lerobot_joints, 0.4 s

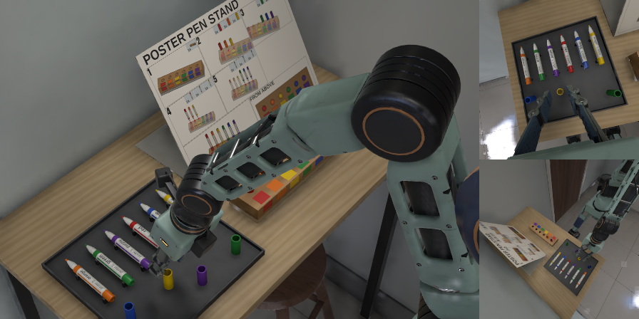R joints -26 16 -10 126 -8 19 23, 484 109 92, 35 1 -94, 0 -100 -1, 38. Torso joints 296. Camera -75 555 1067, 46 -52 -72, -75 -67 0
{"j1.pos": -26.0, "j2.pos": 15.7, "j3.pos": -10.3, "j4.pos": 126.3, "j5.pos": -7.8, "j6.pos": 18.8, "j7.pos": 23.5, "grip.pos": 28, "t1.pos": 295.7}

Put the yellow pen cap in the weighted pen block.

{"j1.pos": -26.0, "j2.pos": 18.6, "j3.pos": -10.4, "j4.pos": 127.1, "j5.pos": -7.8, "j6.pos": 15.2, "j7.pos": 23.9, "grip.pos": 28, "t1.pos": 295.7}
